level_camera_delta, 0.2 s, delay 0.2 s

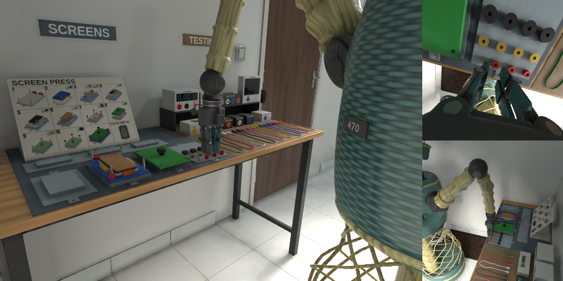R 6 304 911, 0 100 0, 75 1 66, 23. Base. Camera 349, 1 29 96, 100 -3 0

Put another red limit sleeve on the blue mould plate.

R500509501 B500500500
